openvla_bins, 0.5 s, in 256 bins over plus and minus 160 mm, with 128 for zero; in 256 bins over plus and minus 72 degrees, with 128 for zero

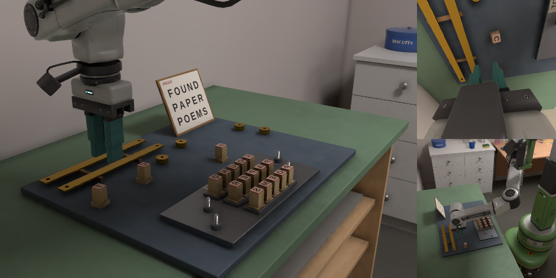R -172 20 779, 0 93 36, 81 21 -54, 28. Base. Camera 385, 0 -93 -36

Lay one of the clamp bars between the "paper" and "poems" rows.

98 145 146 127 127 128 76 128 128 128
